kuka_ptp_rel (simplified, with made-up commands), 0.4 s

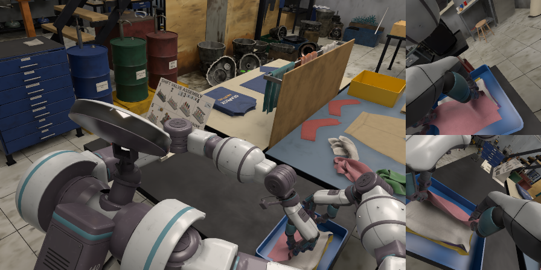R joints 127 81 -92 96 124 -74 -70, 643 -486 91, 1 0 -100, 18 98 0, 6, tips 22 60 148, 31 74 157, 6 99 154. L joints 123 -9 -88 93 87 -55 2, 469 -447 91, -1 0 -100, 17 98 0, 0, tips 21 -45 155, 30 -62 155, 6 -60 154. Torso joints 290. Base. Camera -274 -463 941, 74 40 -53, 50 -86 5

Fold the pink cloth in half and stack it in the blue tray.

R: PTP_REL {A1 -1.27, A2 0.62, A3 -0.01, A4 -1.49, A5 0.36, A6 -0.19, A7 -2.52}
R: GRIP(0.0)
L: PTP_REL {A1 -0.87, A2 -2.18, A3 -0.73, A4 -2.35, A5 -0.79, A6 0.58, A7 -0.19}
